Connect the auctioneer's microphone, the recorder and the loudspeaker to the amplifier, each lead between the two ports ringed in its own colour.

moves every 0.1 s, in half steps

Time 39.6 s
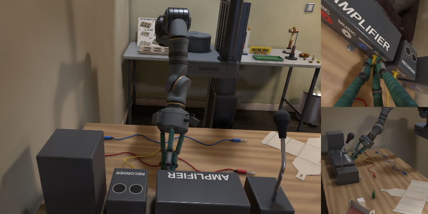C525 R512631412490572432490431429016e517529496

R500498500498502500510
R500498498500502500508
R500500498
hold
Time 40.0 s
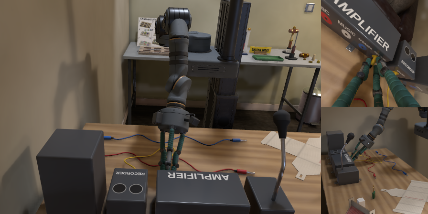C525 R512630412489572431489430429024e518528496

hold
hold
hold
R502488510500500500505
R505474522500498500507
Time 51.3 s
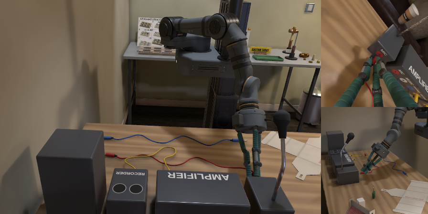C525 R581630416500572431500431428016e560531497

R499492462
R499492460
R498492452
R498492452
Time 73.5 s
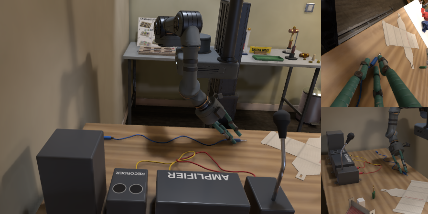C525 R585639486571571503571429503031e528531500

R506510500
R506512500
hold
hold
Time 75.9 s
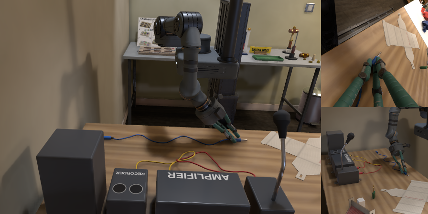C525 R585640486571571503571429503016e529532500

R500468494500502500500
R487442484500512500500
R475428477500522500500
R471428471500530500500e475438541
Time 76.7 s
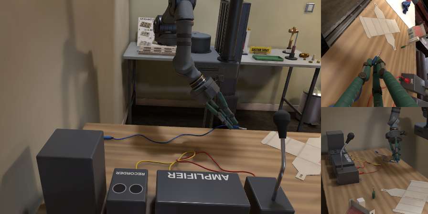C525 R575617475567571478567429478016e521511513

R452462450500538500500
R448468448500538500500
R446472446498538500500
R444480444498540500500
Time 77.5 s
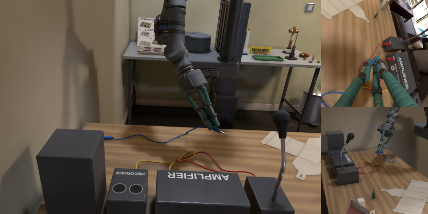C525 R552609452546570446544429445016e516505521

R446514450498540502500
R448520450498540500500e508536512
R450524452500538500500
R453528458500538502500
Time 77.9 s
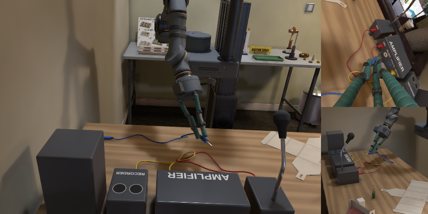C525 R540612441528570435527429435016e517511522

R457534459500538502500
R465536465498538502500
R469536467498536502500e526566511
R473544467498532500500e520560485
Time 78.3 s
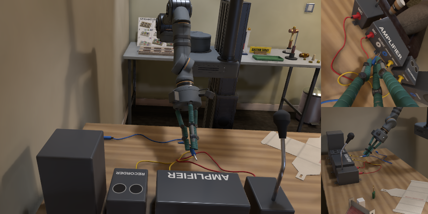C525 R533619434511571430511429430016e521523523

R473556459500528500500
R477554459500520502500
R487536466
R497518482
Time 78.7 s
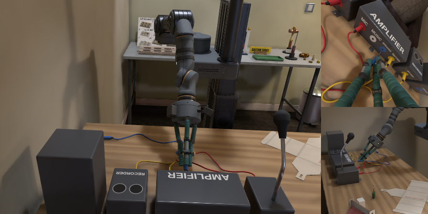C525 R527630425498571429498429429016e522532515

hold
R500502500
hold
hold
hold
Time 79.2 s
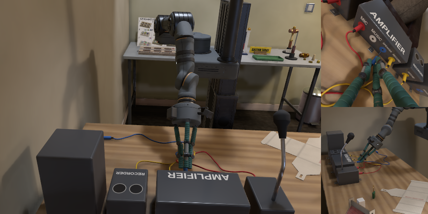C525 R527631424498570429499429430016e523533514

hold
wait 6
R498500490502500500500
R495498480
R497500478502498500500
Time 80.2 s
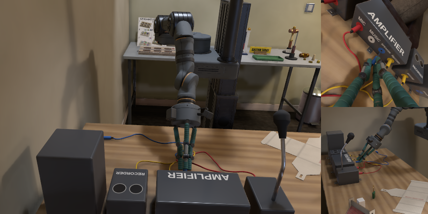C525 R527630421498571430498430429016e522533512

R499500480
R499498482
R499498482
R499498476500500500500
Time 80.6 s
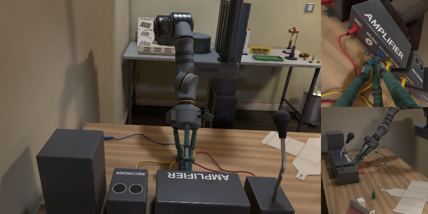C525 R527630418499572430499430428016e521534509

R501498474
R501494468
R501494464
R501492460
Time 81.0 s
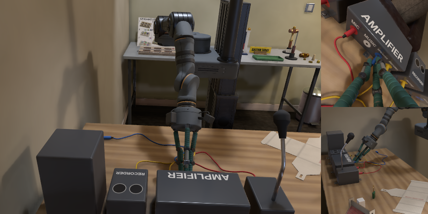C525 R526630414499573432499432427016e521533504

R500492456
R501492462
hold
hold
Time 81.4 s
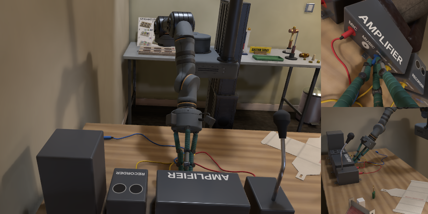C525 R526631413499574433499433426016e522532501

hold
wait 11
R501492478
R502494486
R500496494
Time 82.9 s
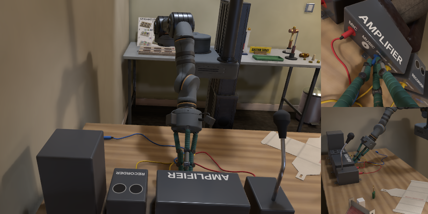C525 R526631413499573432499432427016e521533502

R500498500
hold
R500498500498500500510
R500498500500500500508
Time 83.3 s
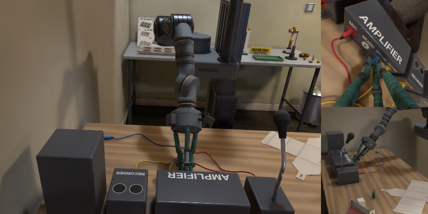C525 R526630413499572430499430428019e521534504

R500498498
hold
hold
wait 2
R500488510500500500505
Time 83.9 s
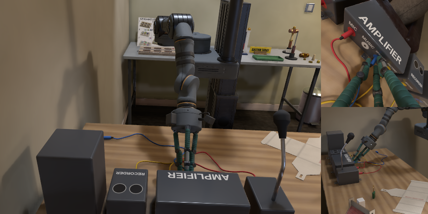C525 R526630413499572430499430428025e521534504

R497476524500502500507
R488462546502508500500
R478456561508516500500
R472462559514526498500
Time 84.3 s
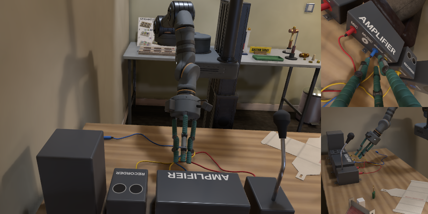C525 R523621423494574433493433427031e522524509

R468476553518532497500
R464486551522534497500
R460490553522534495500
R456492558522534495500
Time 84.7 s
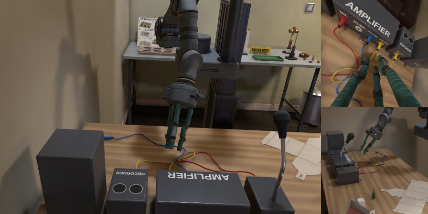C525 R515618434482583447472444422031e523509505

R450494562522534493500
R446496566518536493500
R442498568516538493500
R436502572512538494500
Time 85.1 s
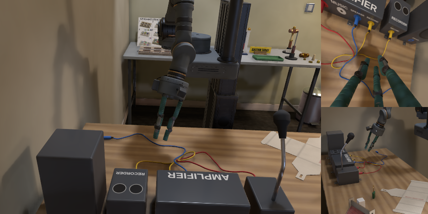C525 R503617448475589463449455426031e520500503

R434506572508538496500
R430508572504540500500
R430510568502540502500
R434514564498538506500
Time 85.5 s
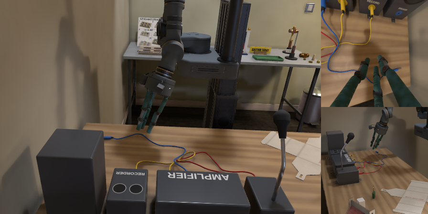C525 R489619463467590473430457443031e514498507

R438516558494538510500
R444518550492536512500
R449518544492534514500
R453518536493534518500
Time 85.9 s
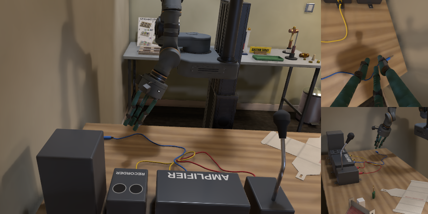C525 R477623474452585478422447466031e512503510

R457518531493534520500
R465520525495532522500
R469520519497532522500
R470522515497532520500
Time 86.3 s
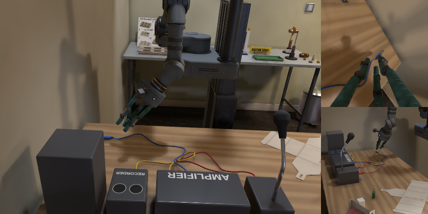C525 R469627479435575489426434487031e516513504

R472524511499530516500
R476526507498520510500
R480524503500512506500
R486516502
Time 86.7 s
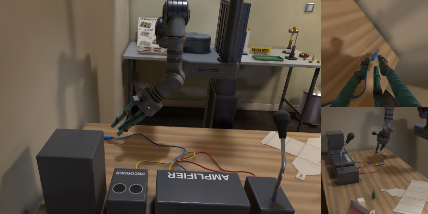C525 R464632480429571498429429498031e516522497

hold
hold
hold
R488508500500496500500
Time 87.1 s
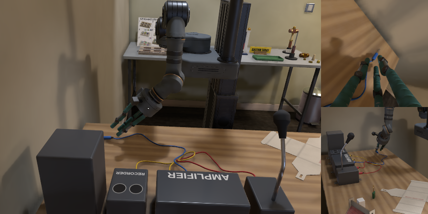C525 R464632480429571498429429497031e516523497

R476516503500494500500
R468524503500492500500
R468526501500490500500
R474524501
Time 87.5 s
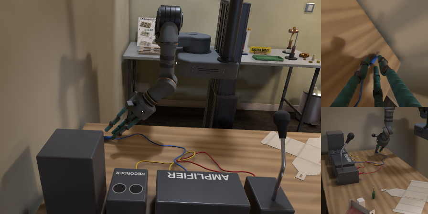C525 R457638481429571494430429493031e511527498

R480520499498496500469
R488514498
hold
R498504500
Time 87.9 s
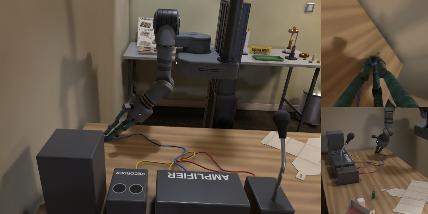C525 R455640481429570492430429493018e508530499

hold
hold
hold
hold
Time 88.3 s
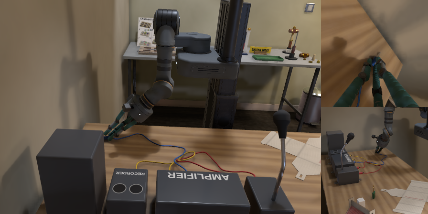C525 R455640481429570492430429493017e508530499

hold
hold
hold
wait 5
R500484498
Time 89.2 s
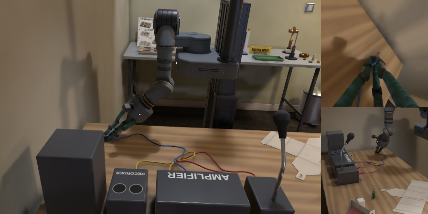C525 R455640481429570492430429493016e508530499

R500466496500498498500
R500444486500490500500
R497432478500480500500
R495434470502472500500
